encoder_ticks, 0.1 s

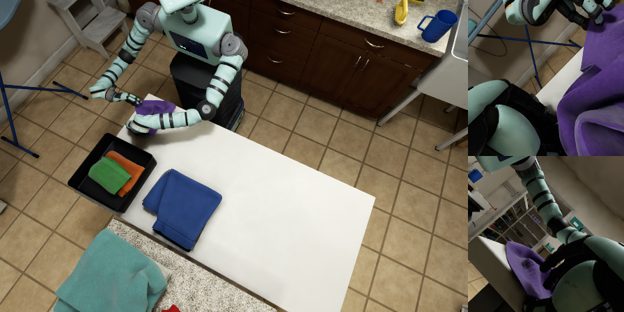R joints 31 34 -3 88 155 -114 -41, 445 -169 809, -14 69 -71, -15 69 71, 29, tips 13 22 105, 18 70 105, 3 56 105. L joints 82 20 -54 63 108 -75 -18, 579 -77 813, 0 -2 -100, -5 100 -2, 21, tips 13 -20 104, 17 -54 105, 4 -54 105. Torso joints 158. Base. Camera 912 630 2014, -34 -16 -93, -45 89 1
2397,2438,2011,3055,3806,756,1582,29,13,22,105,18,70,105,3,56,105,2983,2280,1434,2763,3279,1189,1847,21,13,-20,104,17,-54,105,4,-54,105,158,0,0,2048

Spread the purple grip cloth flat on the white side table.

2397,2438,2011,3055,3807,757,1582,23,13,26,105,17,70,105,4,52,105,2983,2280,1434,2762,3279,1190,1846,13,13,-24,104,17,-49,105,4,-49,105,158,0,0,2048
